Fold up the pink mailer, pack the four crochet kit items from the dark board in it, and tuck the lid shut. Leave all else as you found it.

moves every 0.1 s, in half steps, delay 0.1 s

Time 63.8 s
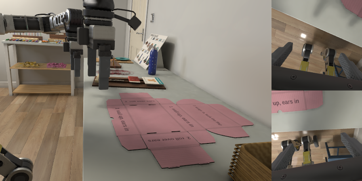C518 R480538370500600500540500408110e439471312 L441555459500600500540500408110e395511514

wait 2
R500498497500502500500
R501496493500504500500
R500494487503506500500
R500492482503508500500e487502484
R498492477503510500500e483500483
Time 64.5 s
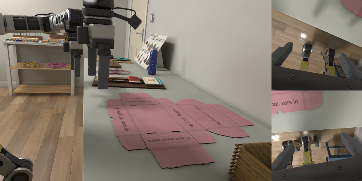C518 R480537369500600501538501407110e438472311 L441555459500600500540500408110e395511514

R499490476504510501500e480502480
R498490472506512502500e478506476
R496490468507514501500e476510472
R494490466509516502500e475512468
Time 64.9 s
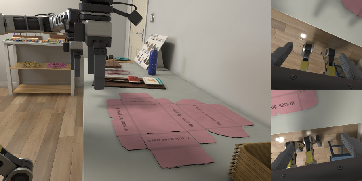C518 R480535364500600504530504405110e434472306 L441556459500600500540500408110e395511514

R493490468510518503500e473516467
R490492468512518505500e472520468
R486494470512516505500e470524467
R485496471513516506500e473528467
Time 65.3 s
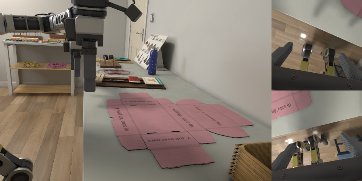C518 R478533357498599512518512402110e428476299 L441556459500600500540500408110e395511514

R482498477516516509500e476534467
R481500482518514510500e477540468
R481502489518512510500e480544470
R480504496519510511500
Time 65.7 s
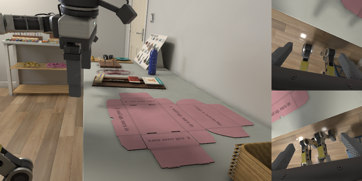C518 R474533351495597524505525403110e422483291 L441555459500600500540500408110e395510514

R478506505521508512500
R477506512521504512500e495556481
R477506518521500512500e502556486
R477504525521496512500e509556492
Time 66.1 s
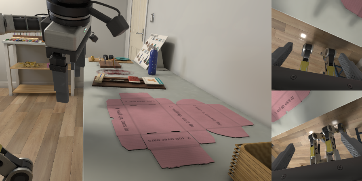C518 R470534352489591539497539408110e420494286 L441555459500600500540500408110e395510514

R477502533520494514500e517558496
R479502537518490513500e524552502
R485502540515488510500e530546507
R492506540510486506500
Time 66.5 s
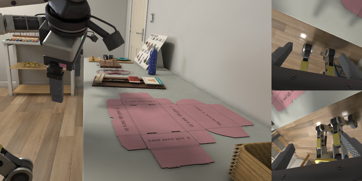C518 R465534359479583552497552415110e423506286 L441555459500600500540500408110e395510514

R502512541506486502500
R511514543504484498500e552542528
R515514544500484497500
R515510547497484495500e554514538
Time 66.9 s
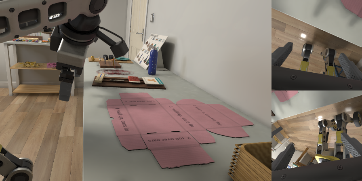C518 R465537368471579553505557418110e433516290 L441555459500600500540500408110e395510514

R513510547494482492500e548482533
R512504544491482489500e547472537
R512502544488482487500e547476540
R512500542485484487500e546476544
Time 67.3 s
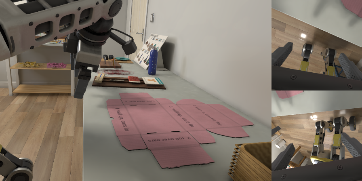C518 R468538377468583546518552417110e443516298 L441555459500600500540500408110e395511514

R514496536483486486500e539472543 Le498498499
R514496530484486484500e532466540
R515494526483488483500e527462539
R513490522483490483500e523458538
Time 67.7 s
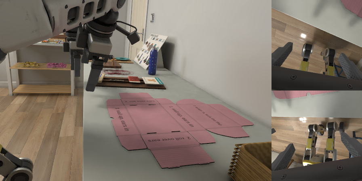C518 R471538385473591532533540414110e452510308 L441556459500600500540500408110e395510514

R514490517481492482500e517458533
R515490513483492483500e514458533
R516488509483494483500e510458529
R516486506484496484500e507462526
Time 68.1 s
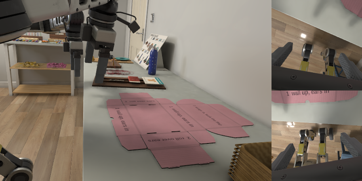C518 R474536389483597517543523413110e456501315 L441555459500600500540500408110e395510514

R515486504486498486500e503464524
R513488503488498487500e502468520
R513488500489498488500e500472518
R511490499489498491500e498476514
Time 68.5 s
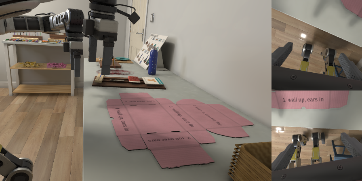C518 R477533390494600506547508412110e457493320 L441555459500600500540500408110e395510514

R508492499492500494500e500482513
R506494500497500495500e499488507
R503496500498500496500
hold
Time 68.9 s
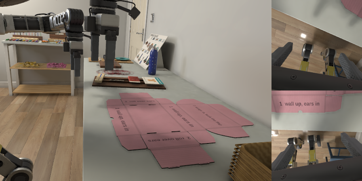C518 R479531390499600501547501412110e457489322 L441555459500600500540500408110e395510514

hold
hold
B504500498
B515500490
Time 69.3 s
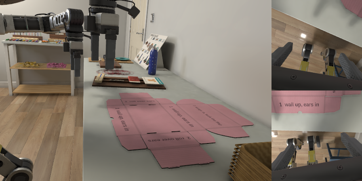C518 R479531390500600500547500412110e457489323 L441555459500600500540500408110e395510514

B531499479
B541499472
B541499472
B531500479
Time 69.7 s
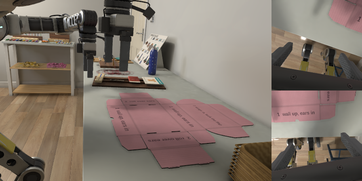C518 R491531388500600500542500409110e463489322 L457556458500600500534500406110e411510516

B516500490
B512500498
B522500502
B536500502
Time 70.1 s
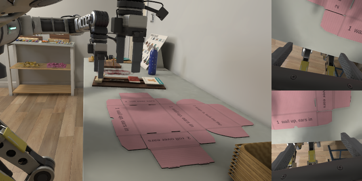C518 R498531387501600500539500408110e469489321 L466555459500600500531500405110e425510517

B544500501
B540500501
B526500501
B512500497
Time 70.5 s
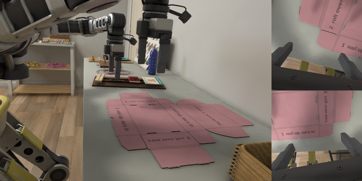C518 R515531393500600500540500408110e485489327 L483556465500600500532500405110e440510523

B514500485
B527499469
R506504500 B539498457
L506502500 B541498456
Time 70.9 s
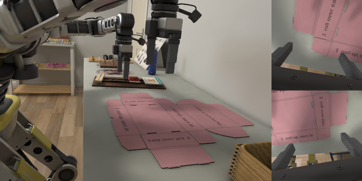C518 R521531389500600500534500406110e488489326 L494555462500600500526500403110e453510523

B532499467
B515500485
L496500502
R496496502 L494498500
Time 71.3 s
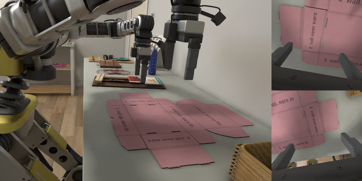C518 R530532381500600500526500404110e492489321 L509556457500600500518500402110e476510520

hold
hold
hold
hold
R525530498500500500460 L526516525500498500460
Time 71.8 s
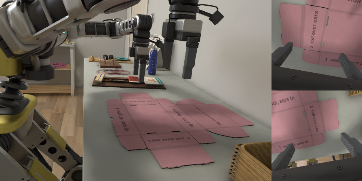C518 R529531382500600500527500404110e492489321 L507555457500600500519500402110e475510521

R551562496500500500460 L552532549500496500460
R570586494500500500460 L574546568500494500460
R579594493500500500460 L583550575500492500460
R582602493500500500460 L585552579500492500460
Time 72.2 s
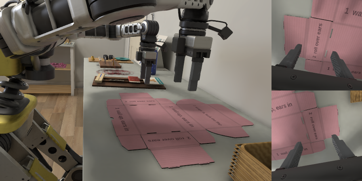C518 R538542381500600500527500404070e496493323 L517561466500600500521500402069e473513523

R582602493500500500460e532538537 L577554573501492498462
R576598494500500497470 L552552549
R566590493500500497500 L531546526
R545574496 L512546510
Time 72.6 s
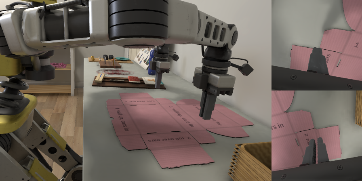C518 R555564380500600500527500404000e503502331 L532572480500600500526500404000e474518522

R525556498 L505546504
R510548501 L502542501
R503546500 L501534498
R502544501 L501520498
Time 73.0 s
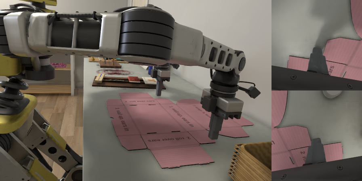C518 R562577379500600500527500404000e506509336 L534582482500600500526500403000e474522521

R502536501 L498508499
R501522498
hold
hold
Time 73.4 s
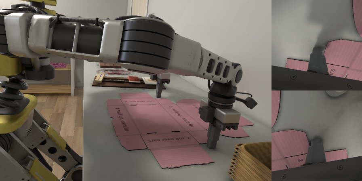C518 R562584379500600500527500404000e506512336 L534584482501600500526500403000e474523521

R497506510 L502506488
R495502519 L504502480
R495502522 L504502477
R497500513 L503500487
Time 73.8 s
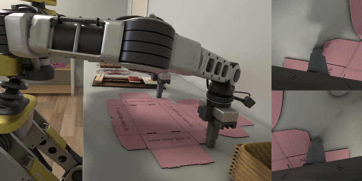C518 R561584381500600499527499404000e506512337 L535584480500600501526501403000e475523520

R497490510496500499500 L502490491504500501500
R497476513491500498500 L502476488510500503500
R495460519487500497500 L504460483513500503500
R492452528485500496500 L506452474513500503500
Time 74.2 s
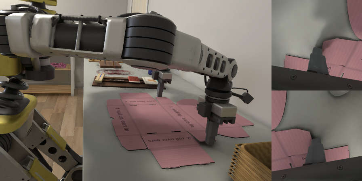C518 R561581381502600493526493404000e507511339 L535581479498600507527507404000e477522518

R490452536485498496500 L508452465515500504500
R489460538487498497500e507466535 L508460462513502503500
R496494517497498500500e501488511 L503494484503502500500
R503530490509498502500e497514485 L495530512491502498500
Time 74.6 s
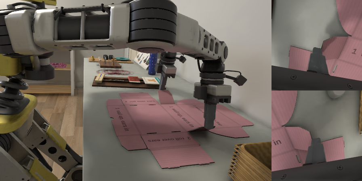C518 R560571386505598481525480405000e508504344 L536571475496598519526520406000e482516510

R508554472519500505500 L491554529481502497500
R506554474526500506500 L491554526474500494500
R501530493528500508500 L496530507472500492500
R496502515526500506500 L506502484474500494500
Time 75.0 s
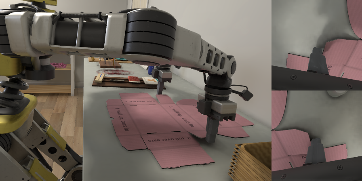C518 R561581380502600494526494404000e507509339 L534581480499600506526506404000e477520517

R494478529526500506500 L509478471474500494500
R490466533528500508500 L510464467472500492500
R487460547529498509500 L510460454471500491500
R485464558532498509500 L514464443468500491500
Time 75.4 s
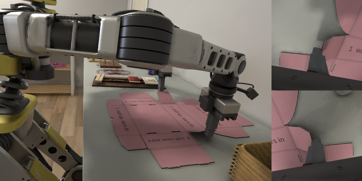C518 R560575385497599513526514404000e505510335 L536575475504599487526486404000e474522522

R481480565529500509500 L514480436471502494500
R484486557520500507500 L516486443480500496500
R482494558 L516494440
R484506560500500500500 L516504440500500500500
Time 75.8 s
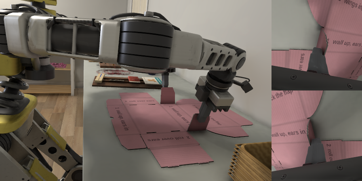C518 R557570397492595531525532408000e505511335 L539571463508595470525469408000e474523521

R485518555491500498500 L514516446507500501500
R488526545487500497500 L512524455512500502500
R492532535487500497500 L510532464513500503500
R494534526488500495500e508498531 L508534472513500503500
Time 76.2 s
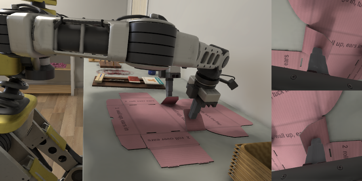C518 R554574408493597524525525407000e508512342 L542574452506597475525474407000e481523511

R496530517490500497500 L506530484512500502500
R497522510490500497500 L502522491510500501500
R499514504 L501514496
R500506500 L501506498502500501500
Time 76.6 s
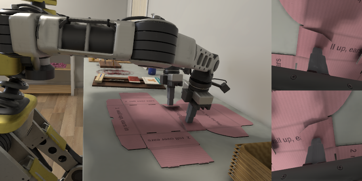C518 R553580412496599517526517405000e510512348 L543580449505598483526482405000e484524504

R500502500
hold
hold
R504478485 L497482516
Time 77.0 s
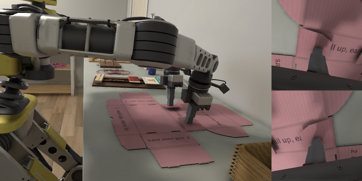C518 R553581412496598517526517405000e510512348 L543580449505598483526483405000e484524503

R506454471 L491458532
R503424466494500498500 L485430537504500501500
R488412471487500497500 L476416529510496503500
R449442496483500496500 L448432509512478505500
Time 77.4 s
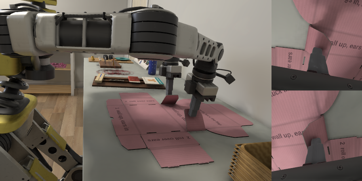C518 R553569406497599514526514405000e509508345 L541570455504599485526485405000e483520508

R411490525483500496500 L418464486510456506500
R401524537484500497500e499482510 L397492470508438506500
R412538533488500498540 L388504463505430507500e488492521
R445544519493500499540 L381510458505426507500
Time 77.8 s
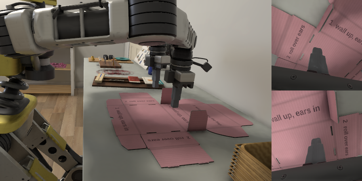C518 R536567411500600502526502404000e508501344 L523563451504600494558492419000e480515513

R475544508497500500540 L380512456505426507500
R492546501500500500540 L383516456504424508500
R497546500500500500540 L387516454502424507500
R498544499500500500532 L400522439503426505500
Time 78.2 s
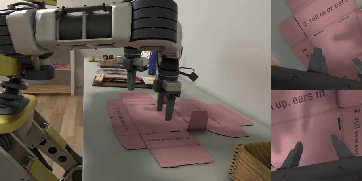C518 R530577412500600500526500403079e509503346 L498565442502600499592498461000e480515514

R498542499 L417530425502428504500
R500536497 L437542413500428503500
R498530499 L456550413499430502500
R500530497 L476554438499454502500
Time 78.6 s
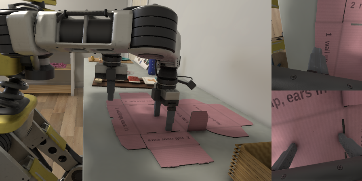C518 R530583412501600500526500403099e509507347 L481572426500600501599499512000e486519500

L491550467
L500542487
L501534496
L503520500
